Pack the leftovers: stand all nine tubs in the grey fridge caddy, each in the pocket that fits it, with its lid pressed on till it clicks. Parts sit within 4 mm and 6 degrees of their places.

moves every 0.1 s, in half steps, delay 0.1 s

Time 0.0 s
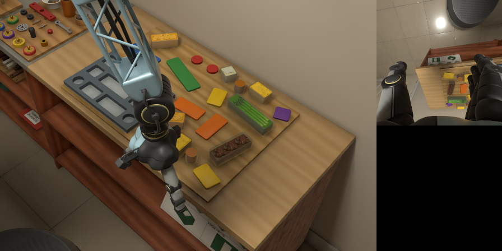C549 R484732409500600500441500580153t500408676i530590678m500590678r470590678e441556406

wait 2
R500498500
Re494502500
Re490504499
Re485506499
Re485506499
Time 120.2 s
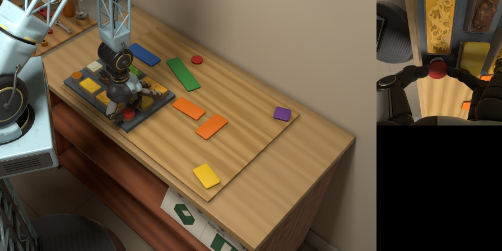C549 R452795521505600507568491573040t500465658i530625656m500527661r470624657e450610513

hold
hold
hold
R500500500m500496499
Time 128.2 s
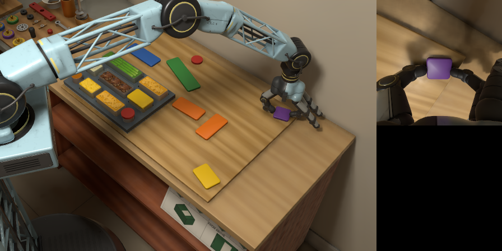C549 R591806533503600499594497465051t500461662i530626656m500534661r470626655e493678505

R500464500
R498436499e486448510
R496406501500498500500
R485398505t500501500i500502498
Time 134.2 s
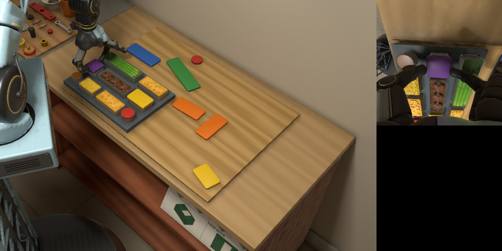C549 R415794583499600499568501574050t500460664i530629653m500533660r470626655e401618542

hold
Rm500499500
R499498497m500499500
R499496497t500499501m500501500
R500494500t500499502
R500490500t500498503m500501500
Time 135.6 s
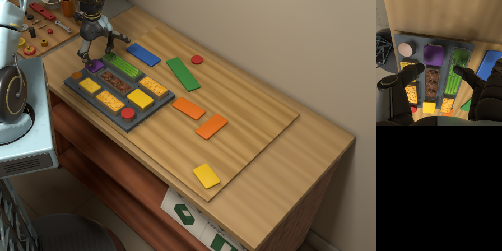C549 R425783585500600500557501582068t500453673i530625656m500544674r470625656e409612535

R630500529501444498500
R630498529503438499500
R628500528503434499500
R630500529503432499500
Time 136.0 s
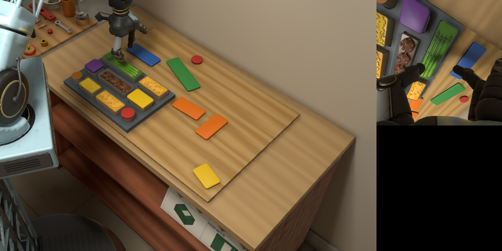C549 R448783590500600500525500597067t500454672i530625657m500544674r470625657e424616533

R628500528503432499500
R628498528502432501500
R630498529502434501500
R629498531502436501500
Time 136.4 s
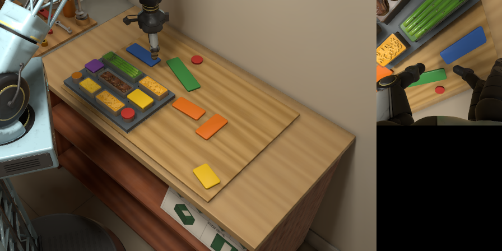C549 R473783596500600500477500597066t500454671i530625657m500544674r470625657e446624528

R625500529503442499500
R620502527504450499500
R610508524504458501500
R589524519502468501500
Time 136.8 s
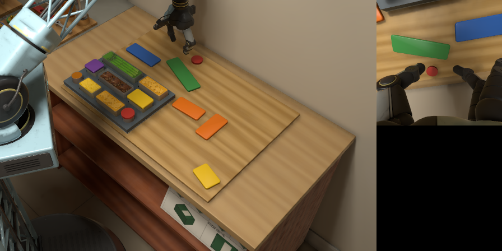C549 R502783603498600501437498577066t500454671i530625657m500544674r470625657e467640522

R565544514503478499500
R535560510503490499500
R518564504
R504544501
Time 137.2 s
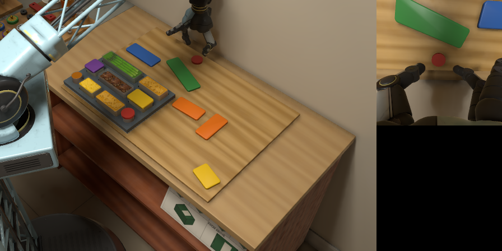C549 R513790606497600501427497568066t500454671i530625657m500544674r470625657e473651522

hold
hold
hold
hold
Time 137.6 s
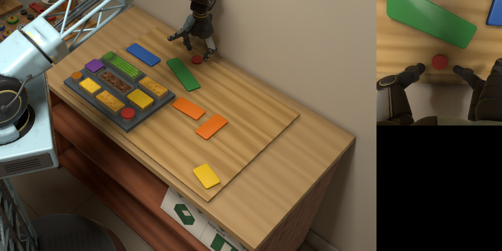C549 R514796606498600502427497568066t500454671i530625657m500544674r470625657e473655523

R497516503t500502497m500498497
R496530505t500505492m500495492
R496540505t500504495m500499499
R499534502t500505499i500498502m500493499r500497502
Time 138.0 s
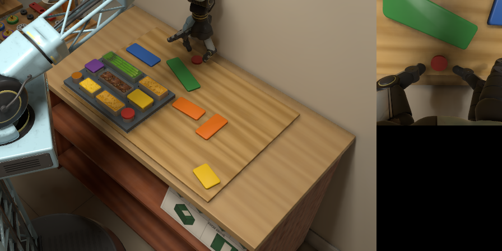C549 R513800606498600502427497568059t500458667i530625657m500540669r470625657e474659525

R500526500t500498501i500499500m500499498r500501500
R501520498t500501499m500499500
R500512500t500504500i500499501m500492497r500498502
Rt500511498i500497502m500482494r500493506
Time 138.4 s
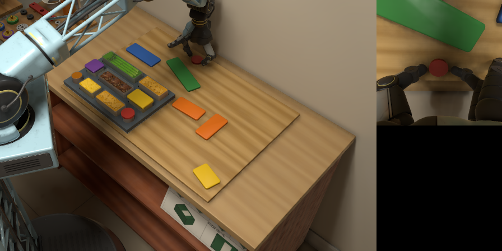C549 R513804607498600502427497569055t500460666i530621660m500538669r470625657e474662526

R497506501501498503500t500512497i500494504m500480492r500493506
Rt500509497i500492506m500488494r500492506
Rt500493499i500507494m500514501r500505495
R501504498500500500500t500491500m500517502r500507494
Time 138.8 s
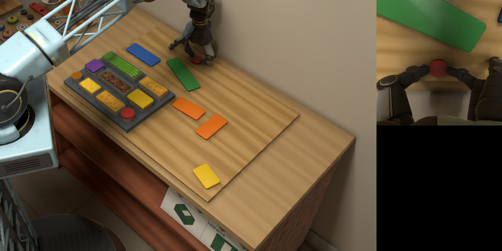C549 R513805607497600502427497568038t500466664i530615665m500526664r470617663e474663526

Rt500491500m500518502
Rt500496500m500507501
Rt500498500m500499500
R498502499t500506495m500492495
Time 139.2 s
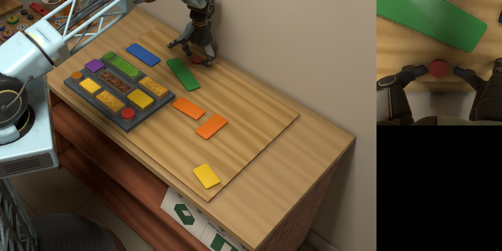C549 R513805607498600502427497568061t500459663i530624658m500543666r470624657e474663526

R501508498t500510495m500489494
R501512498t500512495m500488495
R501512498m500489498
R499512497t500502501m500497499
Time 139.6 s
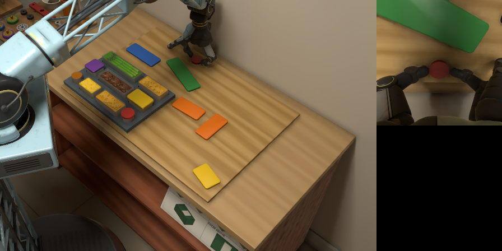C549 R514807606498600502427497568043t500467659i530624657m500533661r470624657e474664526

Rt500494505i500499501m500496498r500499501
Rt500496505i500494505m500495498r500495504
Ri500493506r500493505
R501510498t500501499i500492506m500491499r500493506
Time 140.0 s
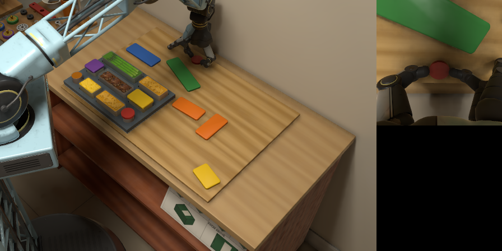C549 R513807606498600502427497568042t500466659i530623658m500531660r470623658e474664526

Rt500502497i500492506r500495504
Rr500496503
Ri500506495m500493499r500505496
Ri500506495
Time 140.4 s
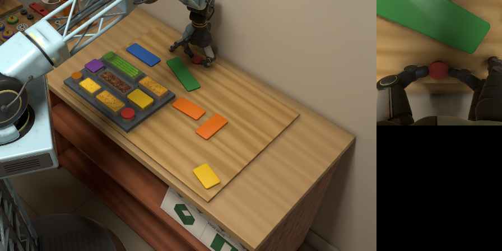C549 R513807607498600502427497568041t500465658i530614665m500529660r470616664e474664526

Ri500506495
Ri500506495r500505496
Ri500504497
Rr500504497
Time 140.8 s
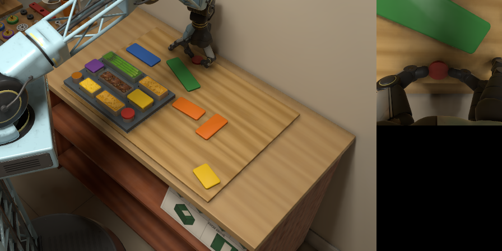C549 R514807606498600502427497568041t500465658i530622659m500529660r470623658e474664526

Ri500502498
hold
hold
hold
R501498498
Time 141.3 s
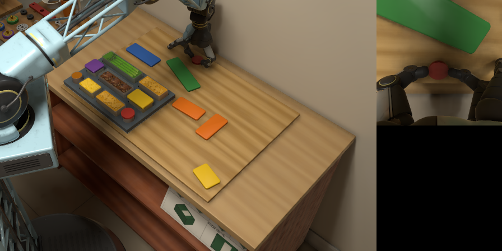C549 R514807606498600502427497568041t500465658i530625656m500529660r470625657e474664526

R501486498
R501460498
R499434497i500499501r500502498
R496404499502502501500
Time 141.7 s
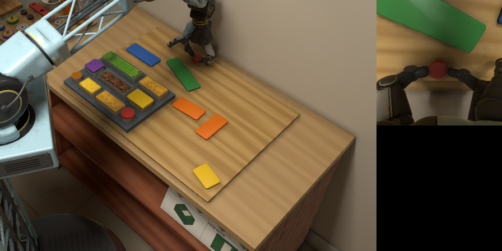C549 R514802606497600502427497568040t500465658i530625656m500528660r470625657e474662525

R487394495501506503500
R462412489499512502500
R429444479499520502500e457412495
R396474470499530502500e444414503
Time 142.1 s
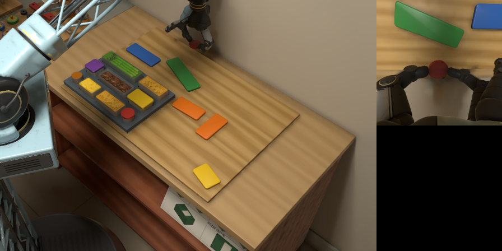C549 R509784605497600503431496572040t500465658i530624657m500528661r470625657e472646521

R379490464500540500500
R370500459500546500500
R370500460499550502500
R370500460499554502500
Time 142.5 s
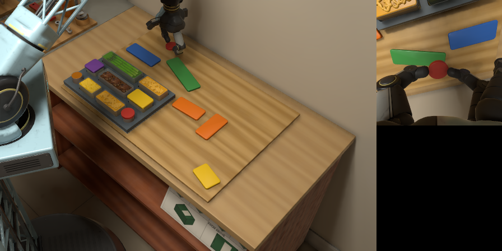C549 R481782596498600505458495591040t500465658i530624657m500528661r470625657e454625523

R370500460499556502500
R368500460499558502500
R368500460499558502500
R372500459500558500500
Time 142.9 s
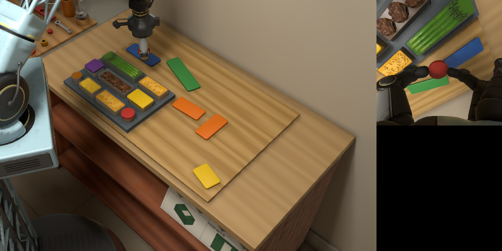C549 R455782588500600506498494600040t500465658i530624657m500528661r470625657e435614527

R374500460500556500500
R375498462500554500500
R379500464500552500500
R381500464500548500500
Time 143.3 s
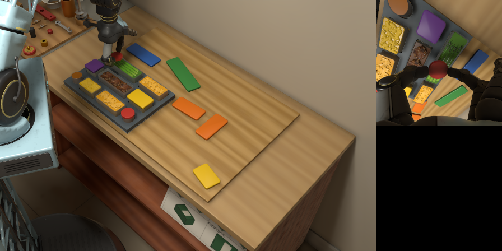C549 R433782581502600506532493595040t500465658i530624657m500528661r470625657e418609530

R382502463500544500500
R383504465500538500500
R385510466500534500500
R408524472500526500500
